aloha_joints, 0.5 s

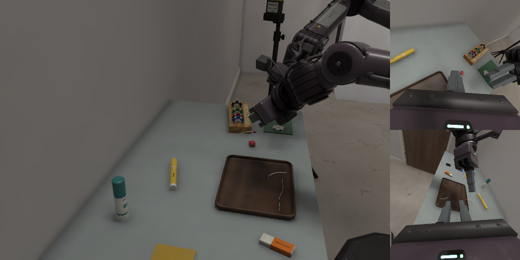R joints 113 28 -125 99 4 17 -109, 541 114 140, 16 89 -42, 89 5 45, 20. L joints 113 66 -110 100 -39 21 -76, 605 206 139, 47 -61 -64, -61 -75 26, 0. Torso joints 574. Camera 591 947 462, 19 -87 -44, -98 -22 0
[1.976, 1.157, -1.925, 1.752, -0.678, 0.366, -1.321, 0.00, 1.977, 0.492, -2.178, 1.730, 0.078, 0.291, -1.909, 0.18, 0.574]

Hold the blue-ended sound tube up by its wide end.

[2.004, 1.083, -1.996, 1.571, -0.728, 0.549, -1.706, 0.00, 2.095, 0.376, -2.042, 1.794, -0.352, 0.131, -1.298, 0.18, 0.574]
